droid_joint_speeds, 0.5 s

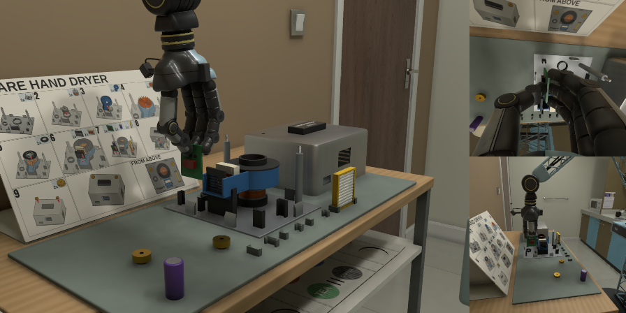R joints -14 36 -7 94 -3 51 91, 762 77 143, 1 -11 -99, 16 -98 11, 0, tips 0 -12 174, 30 8 177, 0 8 178, -30 8 177. Torso joints 521. Camera 14 625 339, 73 -64 -24, -66 -75 -1

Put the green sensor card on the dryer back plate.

[-0.01, 0.05, -0.01, -0.02, 0.01, -0.03, 0.04, 1.00, 0.000, 0.000, 0.000, 0.000, 0.000, 0.000, 0.000, 0.000, 0.000, 0.000, 0.000, 0.000, 0.000]
